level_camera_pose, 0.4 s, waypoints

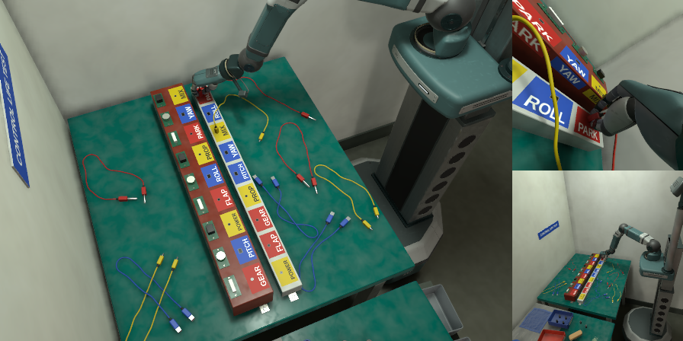R -181 1172 1083, -28 94 22, -96 -27 -8, 0, tips 8 39 123, 19 58 126, 7 45 63. Base. Camera 1226, 0 83 55, 100 0 0
R455793521472594522404473492000t500500500i500500500m500500500 B500500500

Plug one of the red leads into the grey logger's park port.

R456795521473594522404474491000t509522491i501475488m500501499
